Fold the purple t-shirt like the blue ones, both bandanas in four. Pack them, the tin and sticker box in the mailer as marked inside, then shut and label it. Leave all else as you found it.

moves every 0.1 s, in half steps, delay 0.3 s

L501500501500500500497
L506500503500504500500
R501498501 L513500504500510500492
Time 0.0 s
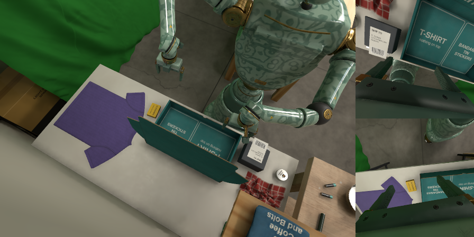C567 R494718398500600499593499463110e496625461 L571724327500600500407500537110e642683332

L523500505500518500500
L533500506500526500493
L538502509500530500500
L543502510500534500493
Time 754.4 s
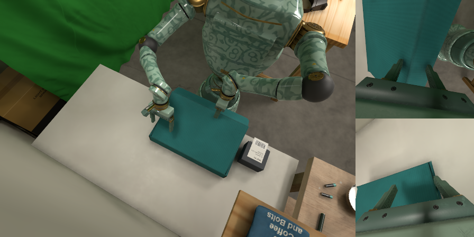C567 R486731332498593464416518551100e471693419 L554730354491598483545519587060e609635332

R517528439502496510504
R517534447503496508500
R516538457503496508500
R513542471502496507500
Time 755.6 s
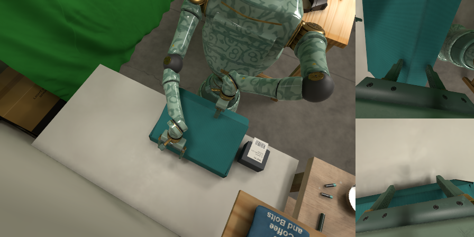C567 R495755309484594470411500546108e498691397 L554730354491598483545519587060e609635332

hold
R501498501 L499502501497500500500
R503498506 L500506500494500503500
R503500508 L501508501490500504500
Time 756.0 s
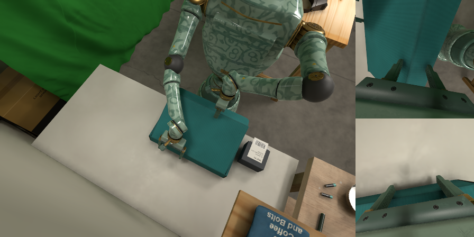C567 R495757309485594470411500545108e499692397 L554730354491598483545519587060e609635332

R502500507 L500510500486500506500
L501512499485500507500
R501500501 L500512497485500507500
L500510497485500507500
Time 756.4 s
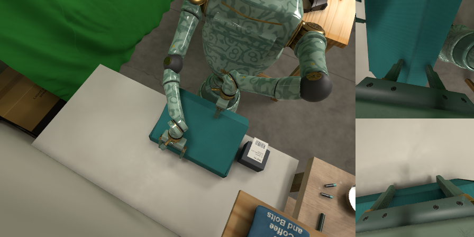C567 R496757310485594470411500545108e498693398 L554731354489597479544523586060e608635332

L497510497485500507497
L498510496485500507500
L497510494483500509500
L497510494483500509500
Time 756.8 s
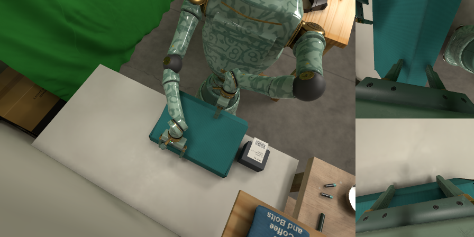C567 R496757310485594470411500545108e497693398 L554734354484593468543536583060e604636333

L497510494485500507496
L497510494485500507500
L496510493483500509497e483530503
L497510492483500509500e487538502
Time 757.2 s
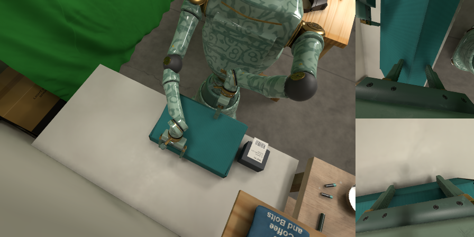C567 R496757310485594470411500545108e497693398 L553736353478588457540548578057e599639335

L497512492485500507500e486536503
L497514494485498507500e487540502
L497514494486498506500e493542499
L498512496490500504500e499536499
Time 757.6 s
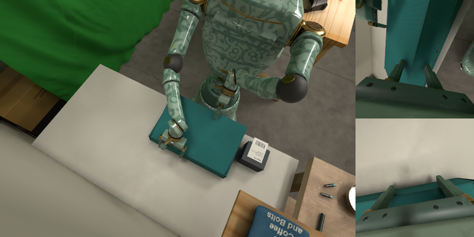C567 R496757310484594470411500546108e498693398 L553738352472580447537560571052e595646336

L498510496494500503500e503526497
L498506496496500502500e501516499
hold
hold
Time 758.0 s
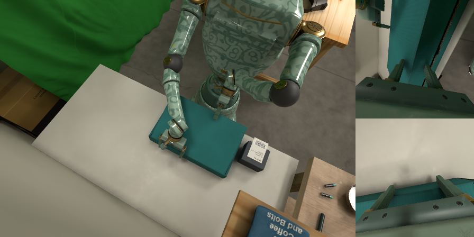C567 R496757310485594470411500546108e498693398 L553741352469575441534567566051e594653335

hold
L497500492496500502497e506512497
L495502487494500503500e510522496
L494502486492498503500e508522494
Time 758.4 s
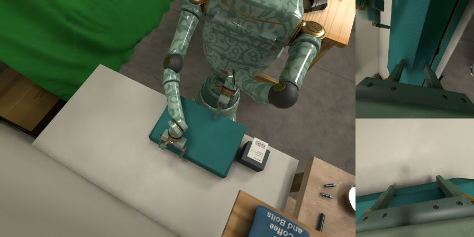C567 R496757310485594470411500546108e498693398 L553741352469574440534567566051e594654335

L494504489492498503500e507524496
L497506492e508526497
L497506494494500503500e508526497
L497504494
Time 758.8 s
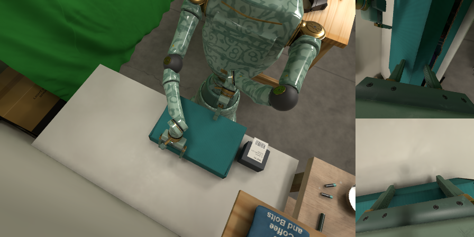C567 R496757310485594470411500546108e498693398 L552741351468571437533570563049e596658334

hold
hold
L497504494e508514497
L498506496e511522497
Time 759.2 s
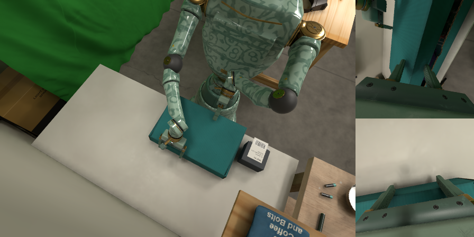C567 R496757310485594470411500546108e497693398 L552742351467570436532572562049e597661334

L498510496496500502500e510526498
L498514496496500502503e511532500
L500516497e511534500
L500518497e511532500
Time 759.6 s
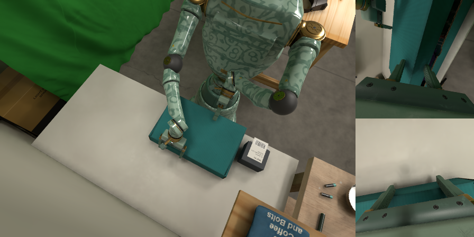C567 R496757310485594470411500546108e498693398 L552743351467570436532572562049e598664334

L500516497501498499500e514524500
L500510497504498498500e517516497
L500504497508500494500e521508492
L500502497513500493500
